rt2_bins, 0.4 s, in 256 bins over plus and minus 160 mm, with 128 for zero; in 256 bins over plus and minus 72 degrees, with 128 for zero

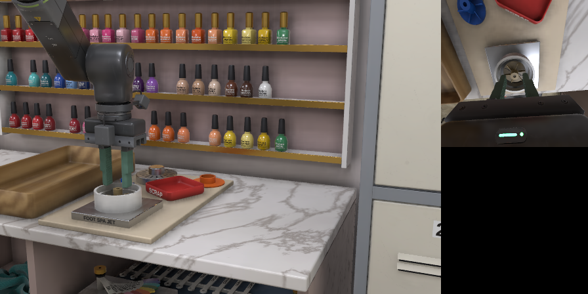R 516 134 81, 0 0 -100, 18 -98 0, 34. Base. Camera -202 -587 367, 81 54 -22, 55 -83 0

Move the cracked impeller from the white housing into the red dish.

0 128 128 114 128 128 128 176 128 128 128
